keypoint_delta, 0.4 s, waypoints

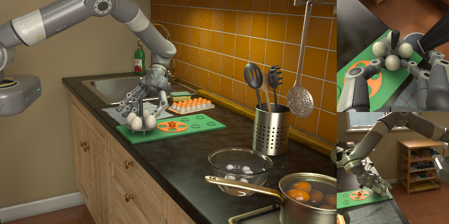R -82 449 1377, -23 79 -56, -93 -1 37, 37, tips 0 -32 175, 30 101 174, 0 28 177, -30 101 174. Base. Camera 514, 0 30 95, 100 -1 0

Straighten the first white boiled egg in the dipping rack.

R495493484495519534522518523t500505499i500497502m500492498r500494503 B500500500
